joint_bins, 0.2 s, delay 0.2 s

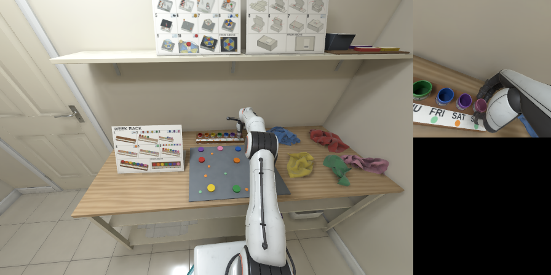R joints 13 57 52 -18 39 2, 894 -194 49, 0 0 -100, 94 -35 0, 34, tips 21 38 176, 34 93 178, 8 93 178, -15 61 79, -31 59 72. Torso joints 458. Base. Camera 28 148 736, 77 -7 -63, -9 -100 0

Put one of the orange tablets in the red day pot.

128 122 131 128 132 125 115 128 126 128 128 130 128 128 130 128 128 127 133 128 127 132 128 128 128 128
